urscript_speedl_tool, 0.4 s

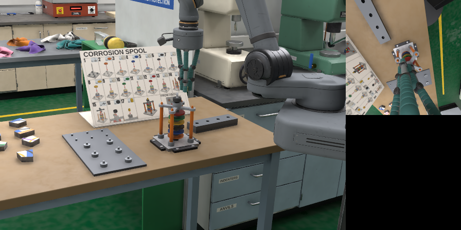R 57 407 1493, 0 100 0, 79 0 -62, 14. Camera 1401, 1 32 95, 100 -3 0

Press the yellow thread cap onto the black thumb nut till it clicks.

speedl(in_tool([-0.066, -0.004, -0.028, -0.02, 0.00, 0.00]), a=5)
rq_move(238)
